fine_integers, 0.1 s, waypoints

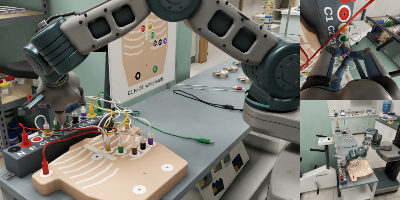R 704 191 108, 49 -43 -76, 55 -52 65, 126, tips 0 -26 162, 10 0 154, 0 119 142, -10 0 155. Base. Camera 35 651 459, 58 -72 -39, -78 -63 0
70364,19145,10805,22657,9899,3887,12614,0,-2644,16188,1015,0,15443,0,11870,14217,-1002,0,15458,0,0,0

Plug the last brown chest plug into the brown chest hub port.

70370,19147,10052,22636,10094,3976,12438,0,-2476,16144,3,0,14884,0,11868,14219,11,0,14899,-5,1,-1
